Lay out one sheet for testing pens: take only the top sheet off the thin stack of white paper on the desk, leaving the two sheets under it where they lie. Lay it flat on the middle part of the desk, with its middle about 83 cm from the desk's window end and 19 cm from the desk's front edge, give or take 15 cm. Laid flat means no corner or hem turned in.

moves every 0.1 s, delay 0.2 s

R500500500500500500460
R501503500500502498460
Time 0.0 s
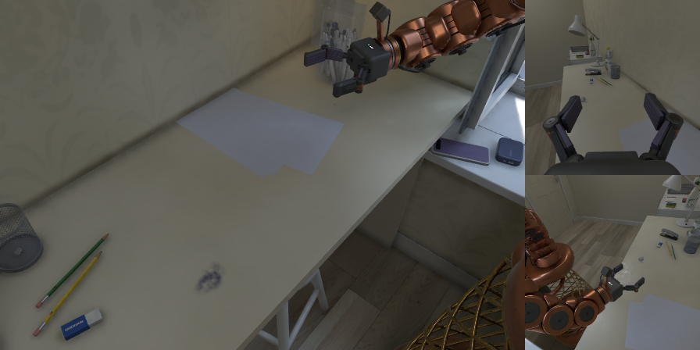C545 R529609424410507458458497591096e618560429

R502507500500505495460
R504511500499509492460
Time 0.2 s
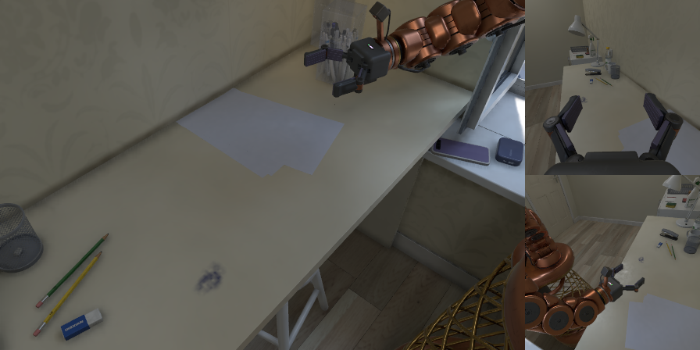C545 R529609424410507458458497591095e618560429

R506516502499512488460
R507517501500513487460
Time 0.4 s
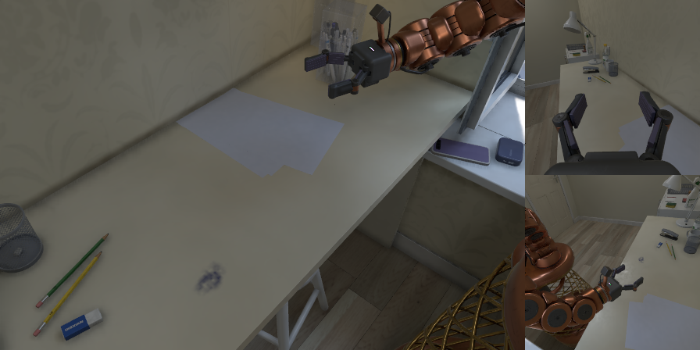C545 R529611424408511463462499593079e620559428

R506517501500514487460
R506517501499514486460
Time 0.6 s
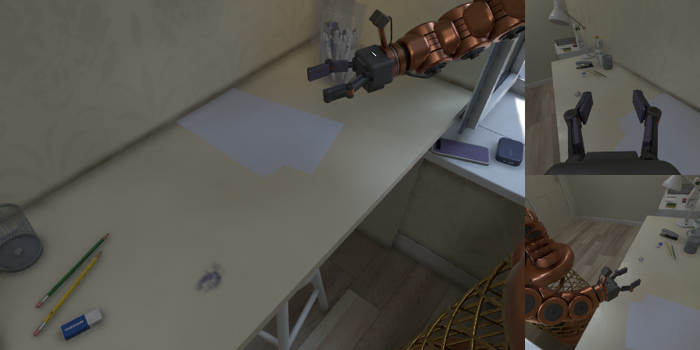C545 R530615424406519471471503596061e623558425

R506518502499513486460
R506517502500513486462
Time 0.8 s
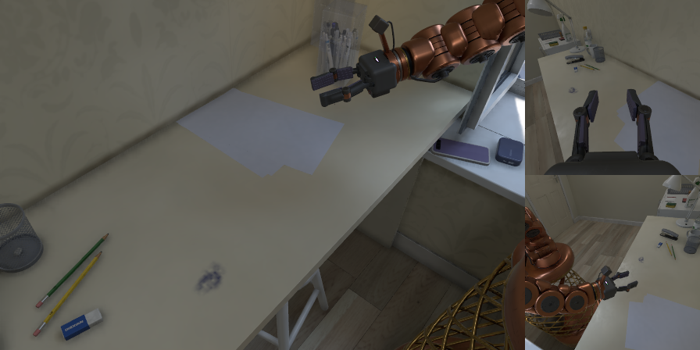C545 R532617425406525479479505598047e627556422

R506518502500514486500
R506519501499514486500
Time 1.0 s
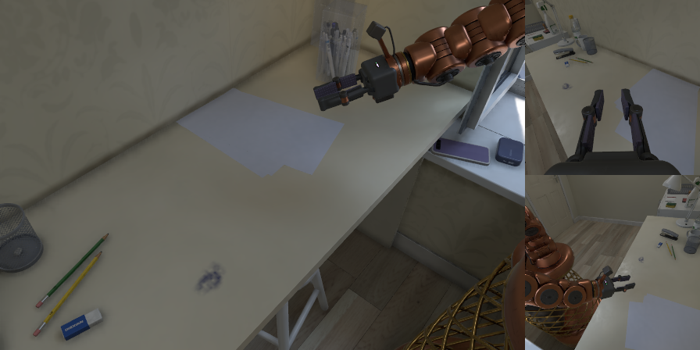C545 R533622425407536490492508599024e629555418

R506518501499514486500
R506517502500514486500
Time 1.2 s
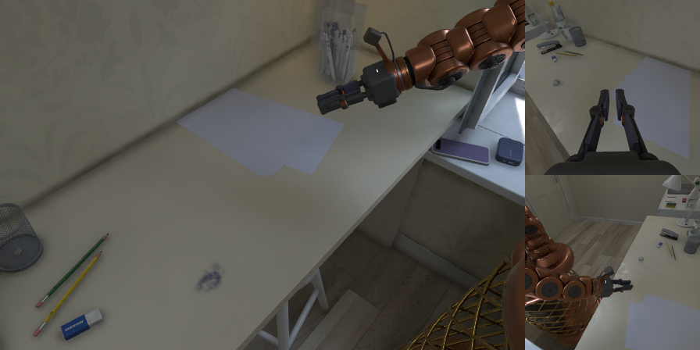C545 R534626425411545499503508600006e631555415

R506518500499513486500
R506519499499513486500e500514489
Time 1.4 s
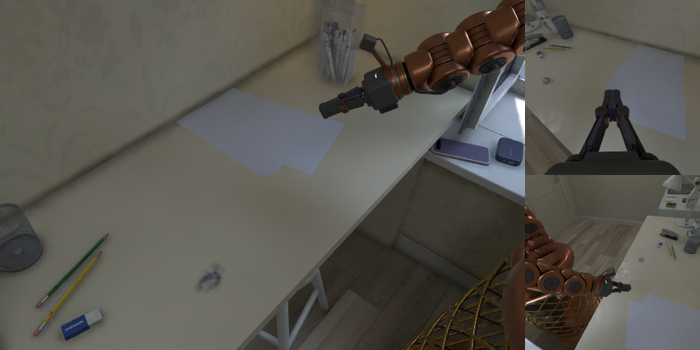C545 R536630426416554508515508599000e633556412

R506519500499514486500e492509491
R504515501500513487500e484500493
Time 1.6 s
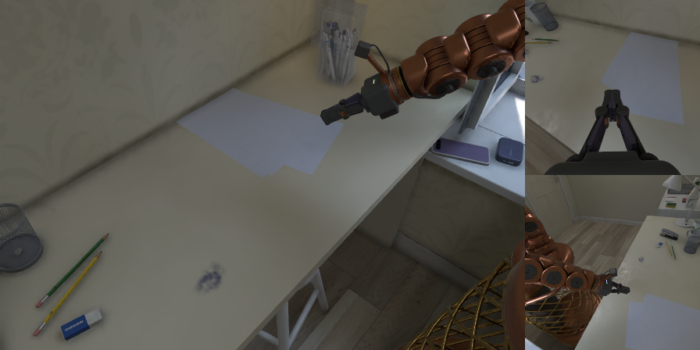C545 R537634426423562515525507597000e635559409

R504513501500511488500e479494497
R504510501500509491500e481492498
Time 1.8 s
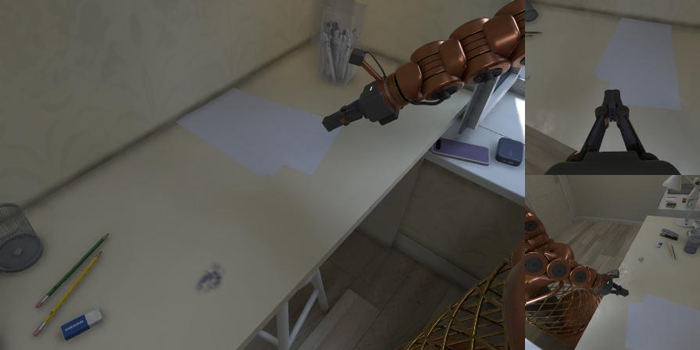C545 R538637426429567521533506594000e634563408

R503509501500507493500e483493499
R501506500500504495500
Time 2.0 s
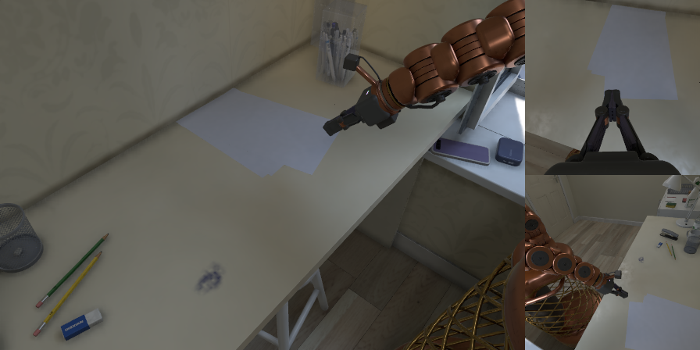C545 R539641426438574527542502591000e630562407

R500502500500502498500
hold
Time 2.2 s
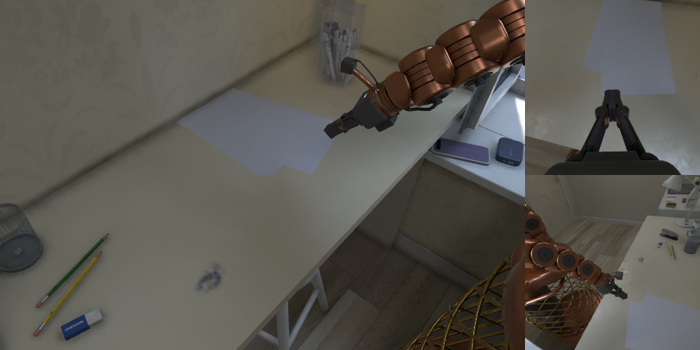C545 R540642426443577530546500589000e627561407

hold
R499503501
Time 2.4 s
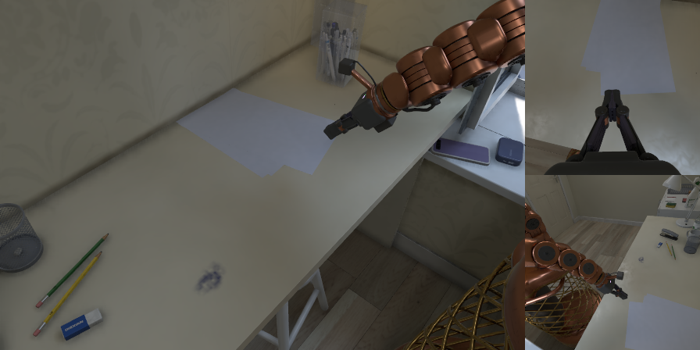C545 R540643426444577530547500588000e625560406

R492514504e486505506
R485527508e474513512
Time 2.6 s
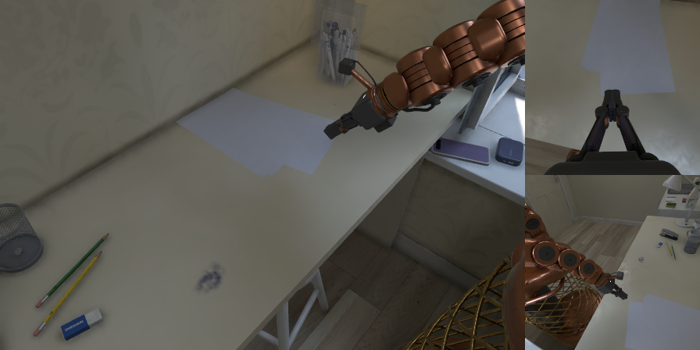C545 R540643426444577530547500588000e625560406

R479536510
R477538509499500500500e465524513
